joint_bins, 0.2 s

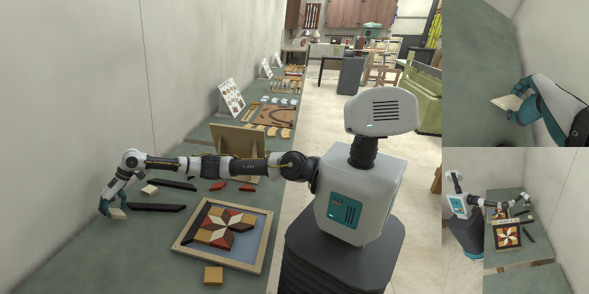R joints 39 69 54 74 -71 -30, 444 -731 60, 0 0 -100, 100 -9 0, 36, tips 15 21 124, 23 72 126, 6 71 125, -10 41 57, -21 40 53. Torso joints 224. Base. Camera 797 122 745, -68 -59 -43, -66 75 1

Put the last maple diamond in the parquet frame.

122 128 157 125 127 152 56 128 128 128 128 128 128 128 128 128 127 129 128 128 128 128 128 128 128 128
